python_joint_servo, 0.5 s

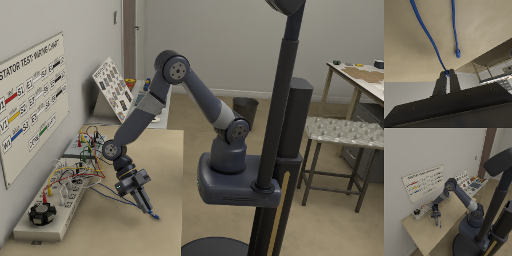R joints -25 51 88 41 70 37, 357 292 60, -54 43 -72, -61 -79 -1, 10. Torso joints 508. Base. Camera 274 1225 794, -4 -91 -42, -100 2 7
arm.servo_j([-0.437, 0.891, 1.542, 0.724, 1.219, 0.652])
arm.gripper.move(0.010)
torso.move(0.508)
base.move(0.000, 0.000, 0.000)

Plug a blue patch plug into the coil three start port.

arm.servo_j([-0.618, 0.519, 1.667, 0.594, 1.140, 0.888])
arm.gripper.move(0.000)
